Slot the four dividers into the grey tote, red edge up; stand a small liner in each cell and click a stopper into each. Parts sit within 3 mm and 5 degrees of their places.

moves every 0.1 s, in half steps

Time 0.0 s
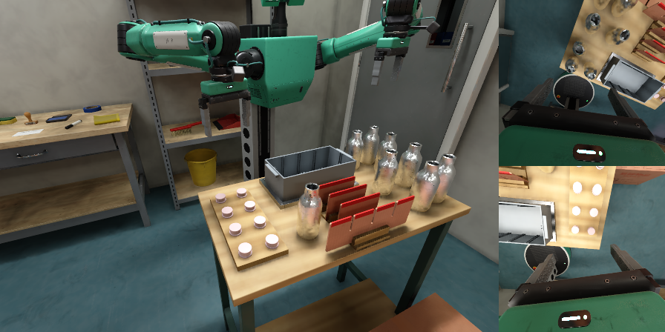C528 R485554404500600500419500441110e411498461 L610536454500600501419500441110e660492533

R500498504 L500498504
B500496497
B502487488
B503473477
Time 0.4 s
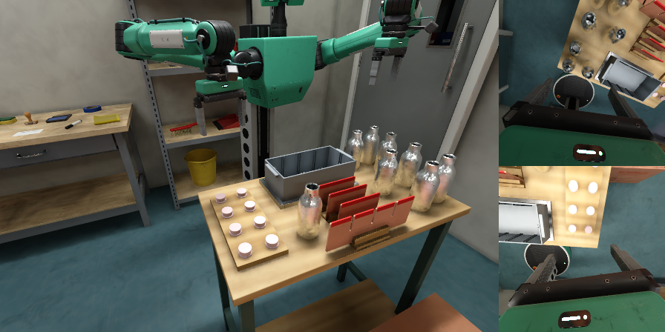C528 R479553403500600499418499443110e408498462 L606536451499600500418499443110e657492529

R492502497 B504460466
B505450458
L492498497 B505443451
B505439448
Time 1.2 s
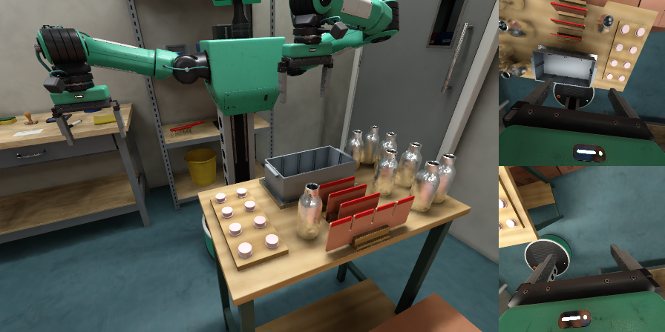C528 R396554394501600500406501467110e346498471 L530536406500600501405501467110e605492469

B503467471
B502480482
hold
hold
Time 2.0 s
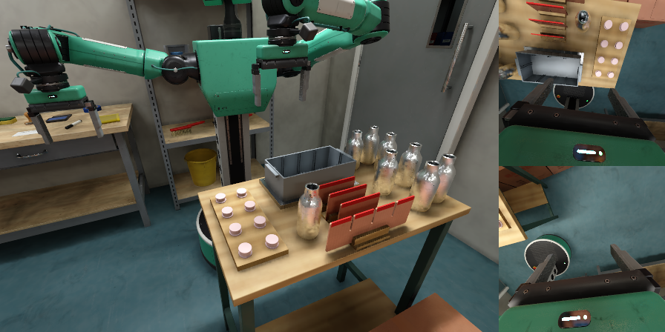C528 R384554396500600500404500471110e334498475 L518536401500600501404500472110e592492459

hold
hold
hold
hold
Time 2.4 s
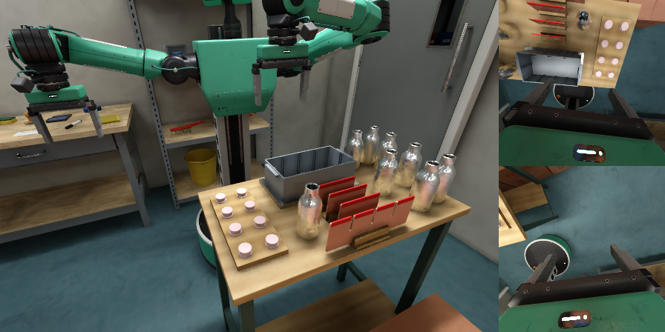C528 R384554396500600499404500471110e334498475 L519536401500600501404500471110e592492459

L509506496500498500460
L521516488500496500460
L541532474500484500460
L558546464500468500460
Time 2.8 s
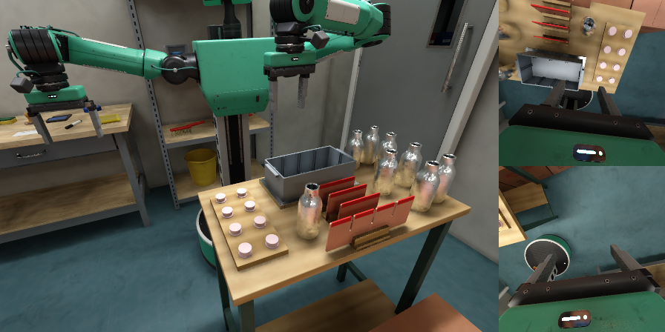C528 R384554396500600499404500471110e334498475 L525542397500600501407500463054e594495459

L565552459498452501460
L561550461498444501500
L559548462500438500500
L558548462500436500500
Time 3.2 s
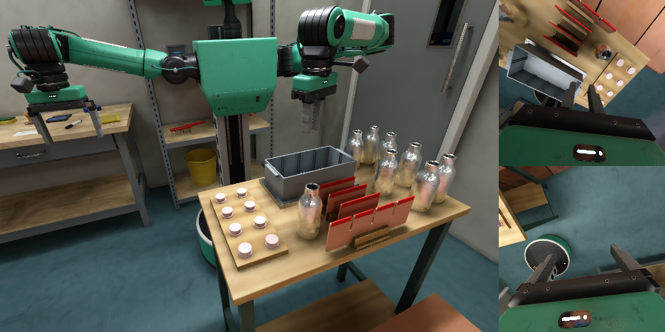C528 R384554396500600499404500471110e334498475 L538553388499600501431500428024e598500459

L557548461497436499500
L559548462497438499500
L559546462500438500500e497518495
L561548461500436500500
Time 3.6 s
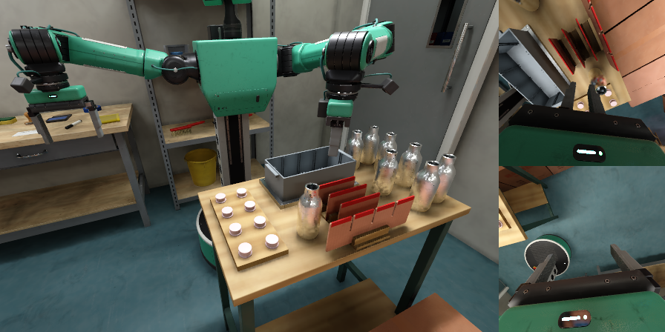C528 R384554396500600499404500471110e334498475 L550564379499600501471501404024e599505459

L558546462497438499500
L558548462497438499500
L560548459499438498500
L561550461500442500500
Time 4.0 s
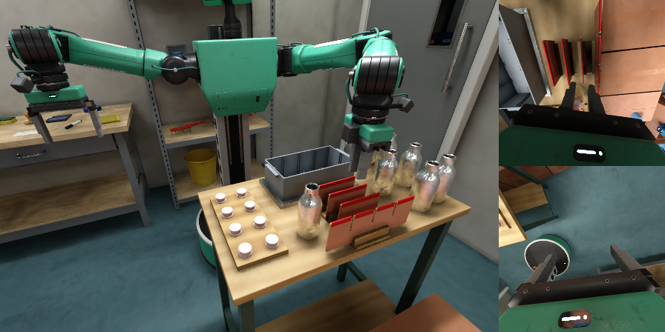C528 R384554396500600499404500471110e334498475 L563575370500600501518501402024e597511457

L558548462498456501500
L551540468497472499500
L536528479499484498500
L521516488
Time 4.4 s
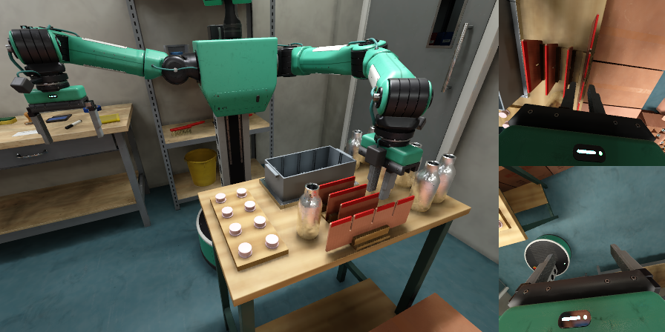C528 R384554396500600499404500471110e334498475 L572583363500600501536501407024e594517454

L511506495
hold
hold
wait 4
L502496504
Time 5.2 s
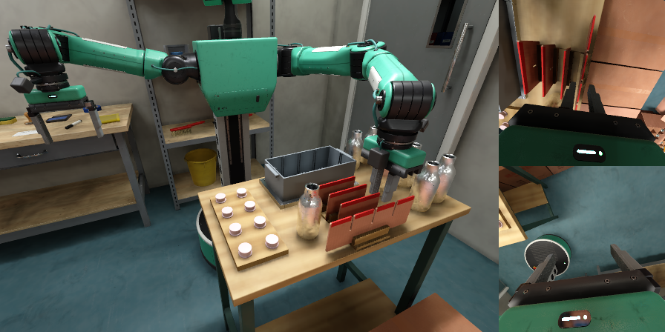C528 R384554396500600500404500471110e334498475 L572583362500600500536500407024e593518453

L503496505
hold
hold
hold
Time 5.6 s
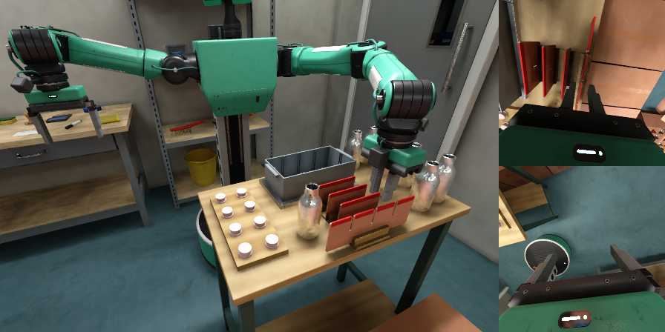C528 R384554396500600500404500471110e334498475 L573583363500600500536500407024e593518454

L499512503
L498528501
L498548501498500501500
L500558500
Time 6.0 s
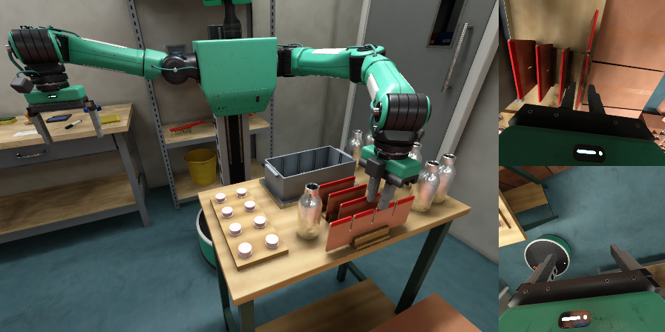C528 R384554396500600500404500471110e334498475 L572591362500600500536500407024e593521453

L501550502
L499532503
L499512503
hold
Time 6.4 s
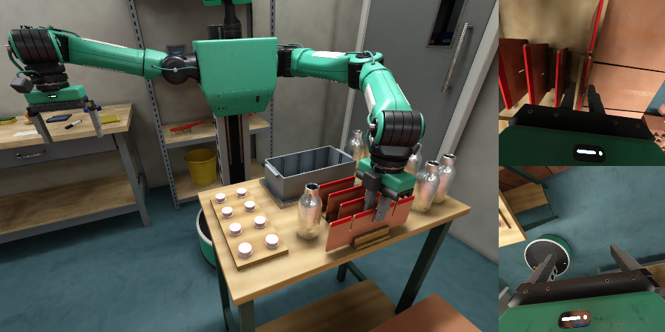C528 R384554396500600499404500471110e334498475 L572597362500600500536500407024e592525453

hold
L502498504500500500476
hold
hold
hold
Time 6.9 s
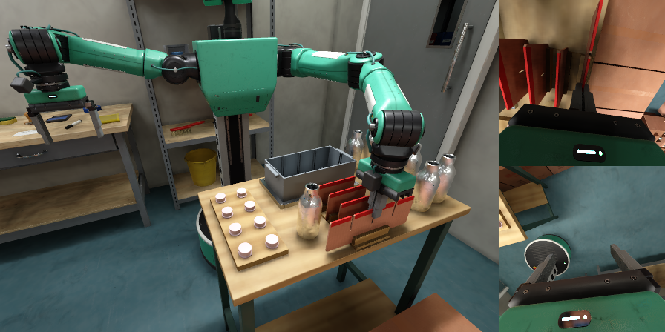C528 R384554396500600500404500471110e334498475 L572597362500600500536500407002e592525453

hold
hold
L501484502
L501466502
L502436504
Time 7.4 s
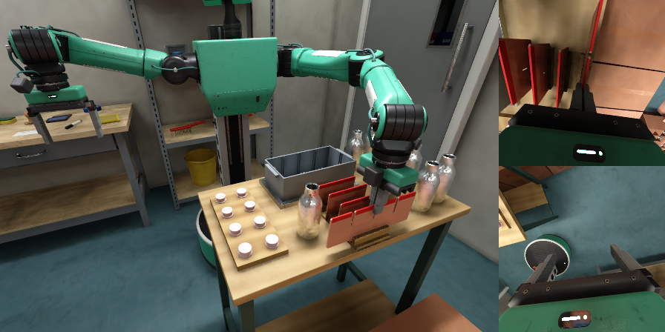C528 R384554396500600500404500471110e334498475 L572592362500600500536500407002e592524453

L502414504
L502396504
L500394509
L495394518
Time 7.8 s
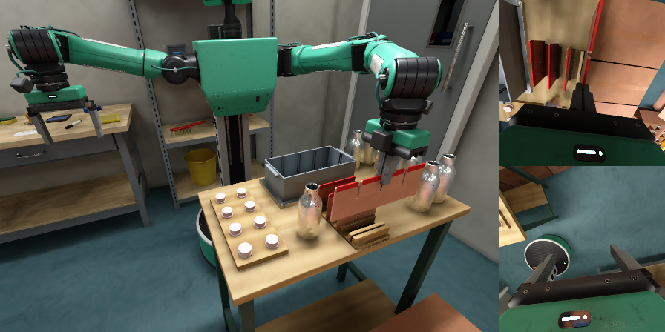C528 R384554396500600500404500471110e334498475 L572571363500600500536500407002e593514454

L489400534
L480418558e534448531
L473442579e548456542
L466476593e555474547
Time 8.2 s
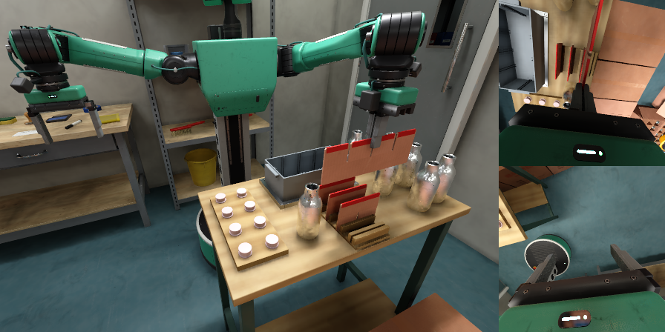C528 R384554396500600500404500471110e334498475 L567555376500600499536499407002e601502462

L462504599e554490546
L463522601e551500543
L462530599e544504539
L462532599e538506535
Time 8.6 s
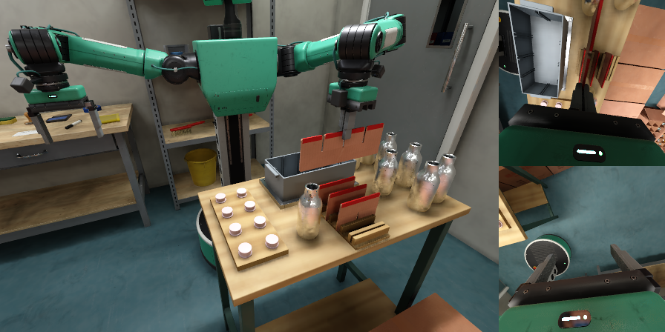C528 R384554396500600500404500471110e334498475 L559560396501600499536499407002e613501472

L462534599e532508531
L462534599e529508529
L463532596e525508526
L467530586e517506518
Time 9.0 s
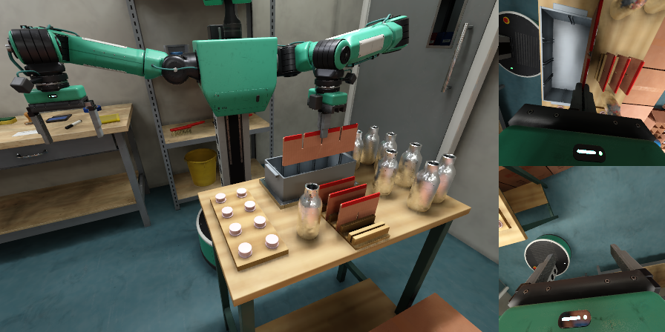C528 R384554396500600500404500471110e334498475 L551567417501600499536499407002e620501479

L472526573
L480516553
L489510534501500502500
L496504515
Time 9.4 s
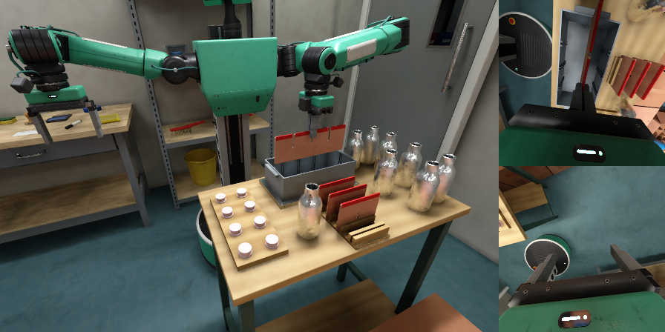C528 R384554396500600500404500471110e334498475 L547570426500600500536500407002e622502481

hold
hold
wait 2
L502508504
L503518503
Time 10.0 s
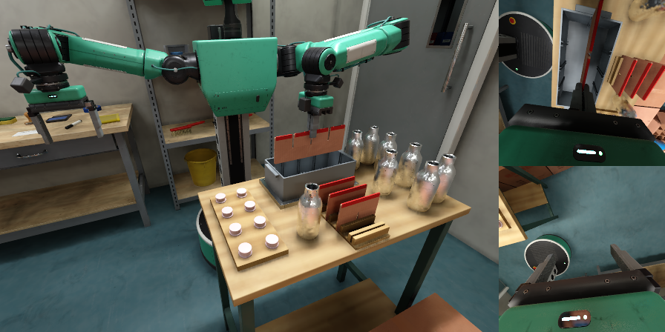C528 R384554396500600499404500471110e334498475 L547571426500600500536500407002e622503481

L503524503
L503528503
L502538504
L502548504499500498500
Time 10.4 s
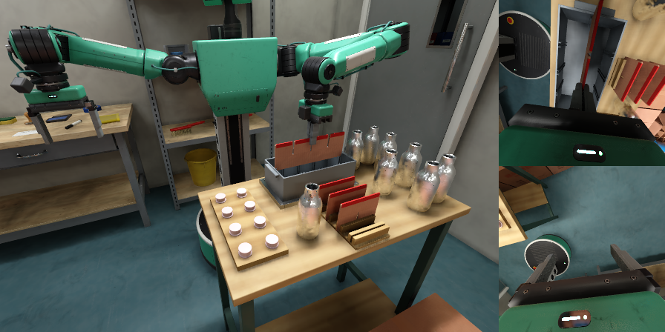C528 R384554396500600500404500471110e334498475 L547577426500600500536500407002e622506480

L502564504
L501574502500500500500e496534486
L501570502e494528487
L503556501
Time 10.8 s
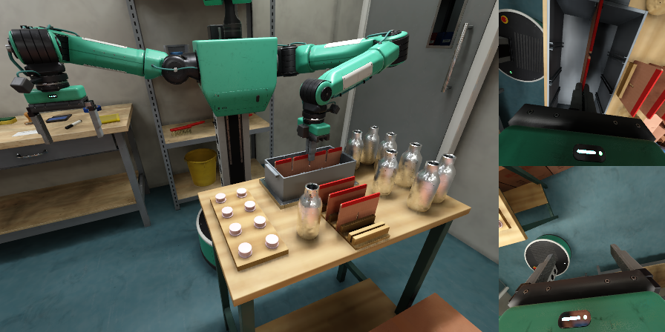C528 R384554396500600500404500471110e334498475 L547592426500600500536500407002e622513478

L502538504
L501520502
L501510502
hold
